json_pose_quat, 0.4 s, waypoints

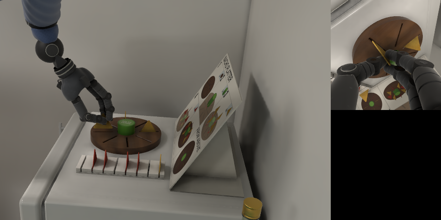R 617 84 74, 55 16 -82, 41 80 43, 0, tips 0 -9 176, 15 8 178, -15 6 178. Camera 839 -1066 607, -3 92 -39, 100 6 6
{"arm": {"position": [0.617, 0.084, 0.074], "rotation": [0.253, 0.268, 0.916, 0.161], "gripper": 0.000, "thumb": [0.000, -0.009, 0.176], "index": [0.015, 0.008, 0.178], "middle": [-0.015, 0.006, 0.178]}}

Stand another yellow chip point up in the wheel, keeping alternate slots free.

{"arm": {"position": [0.617, 0.084, 0.051], "rotation": [0.260, 0.260, 0.918, 0.150], "thumb": [0.000, -0.008, 0.175], "index": [0.015, 0.007, 0.177]}}
